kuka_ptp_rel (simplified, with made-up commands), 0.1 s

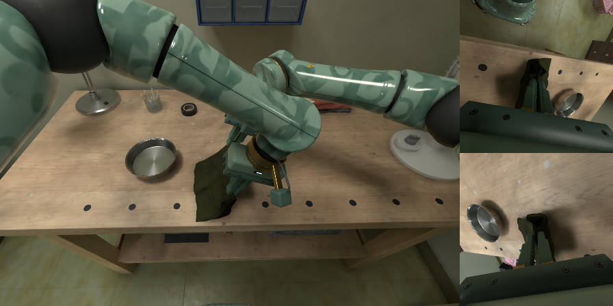R joints 91 23 -92 86 -105 77 39, 508 -8 993, 0 39 -92, 1 -92 -39, 8. L joints 116 -11 -120 93 143 -98 122, 365 -7 994, 0 40 -92, -1 91 40, 3. Torso joints 359. Base. Head 0 50. Camera 136 0 1391, 64 0 -77, 0 -100 0

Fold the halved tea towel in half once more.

R: PTP_REL {A1 -0.34, A2 0.69, A3 -0.49, A4 0.26, A5 -0.29, A6 -0.21, A7 -0.33}
R: GRIP(6.8)
L: PTP_REL {A1 -1.96, A2 -0.52, A3 0.73, A4 -1.45, A5 -1.00, A6 -0.90, A7 0.68}
L: GRIP(0.1)
